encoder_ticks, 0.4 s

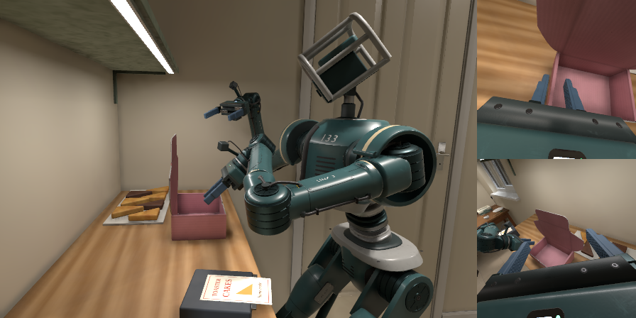R joints 8 62 60 126 -70 89 -2, 329 -361 1200, 78 54 -32, 58 -81 3, 110. L joints 76 4 -77 118 -145 109 87, 416 -70 976, 70 -13 -70, -16 -99 3, 30. Torso joints 332. Base. Camera 564 771 1224, -26 -95 -16, -96 26 2
2135,2757,2732,3478,1248,3056,2024,110,2916,2098,1172,3387,398,3286,3036,30,332,0,0,2048

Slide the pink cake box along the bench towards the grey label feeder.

2135,2757,2732,3478,1249,3056,2024,110,2945,2095,1096,3372,423,3267,3109,30,332,0,0,2048
